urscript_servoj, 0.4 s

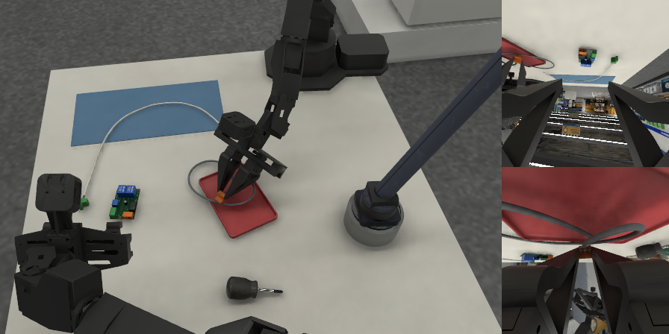R joints 72 14 129 -118 24 139, 270 -60 37, 56 56 -62, -70 72 2, 14. L joints 31 32 80 58 56 -90, 465 56 117, -6 -79 -62, 100 -5 -2, 56. Camera 251 448 735, -4 -63 -78, -100 5 1
servoj([1.2567, 0.2522, 2.2480, -2.0647, 0.4165, 2.4286]) # right
rq_move(201) # right
servoj([0.5478, 0.5551, 1.3881, 1.0072, 0.9758, -1.5707]) # left
rq_move(39) # left

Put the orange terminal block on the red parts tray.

servoj([1.2796, 0.2671, 2.2981, -2.1587, 0.4647, 2.5438]) # right
rq_move(239) # right
servoj([0.5084, 0.4912, 1.4012, 0.9802, 1.0339, -1.5462]) # left
